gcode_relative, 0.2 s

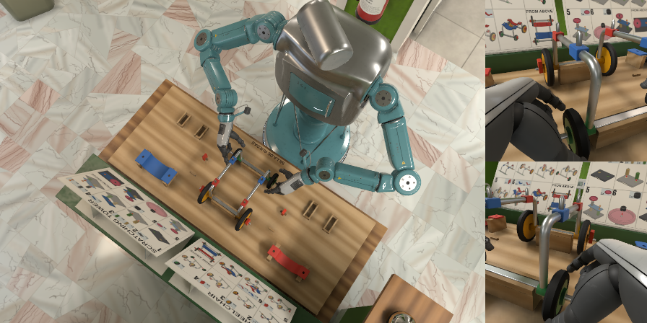R 495 -113 60, 11 61 -79, 99 0 14, 60, tips 15 -5 124, 15 98 126, 6 43 74. L 497 76 60, 0 -65 -76, -100 -1 0, 61, tips 16 5 124, 15 -98 125, 6 -44 74. Base. Camera 989 269 1808, -26 -18 -95, -59 81 1

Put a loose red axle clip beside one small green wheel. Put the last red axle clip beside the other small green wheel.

T1 G91 G1 X-1.9 Y-12.3 Z15.6 A0.0 B0.0 C0.0 S60.3
T2 G91 G1 X0.1 Y12.9 Z14.7
